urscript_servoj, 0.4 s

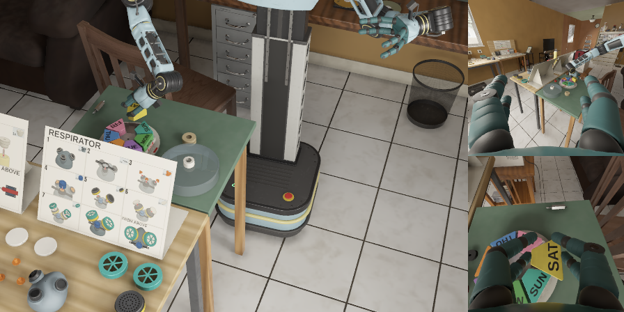R joints 59 46 -96 86 44 -101 -120, 423 -402 118, -12 -72 -68, -99 16 0, 19, tips 19 -20 129, 19 15 127, -19 31 131, -19 -30 131. L joints -25 18 67 126 127 -97 33, 290 350 441, 58 -81 -7, -81 -58 -2, 112, tips 19 66 131, 19 -66 131, -19 -66 131, -19 66 131. Torso joints 808. Base. Camera 1819 370 1451, -67 -20 -71, -28 96 0
servoj([1.0312, 0.8084, -1.6770, 1.5036, 0.7595, -1.7695, -2.0986]) # right
rq_move(211) # right
set_thumb([0.019, -0.020, 0.129]) # right
set_index([0.019, 0.015, 0.127]) # right
set_middle([-0.019, 0.031, 0.131]) # right
set_ring([-0.019, -0.030, 0.131]) # right
servoj([-0.4380, 0.3076, 1.1660, 2.1910, 2.2181, -1.6858, 0.5815]) # left
rq_move(0) # left
set_thumb([0.019, 0.066, 0.131]) # left
set_index([0.019, -0.066, 0.131]) # left
set_middle([-0.019, -0.066, 0.131]) # left
set_ring([-0.019, 0.066, 0.131]) # left
set_torso([0.808])
set_base([0.000, 0.000, 0.0000])

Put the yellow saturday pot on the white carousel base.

servoj([1.0379, 0.8537, -1.7683, 1.5770, 0.5836, -1.6117, -2.2480]) # right
set_thumb([0.019, -0.020, 0.128]) # right
set_middle([-0.019, 0.015, 0.127]) # right
set_ring([-0.019, -0.014, 0.127]) # right
servoj([-0.4377, 0.3084, 1.1653, 2.1905, 2.2171, -1.6853, 0.5816]) # left
set_base([0.000, 0.000, 0.0003])
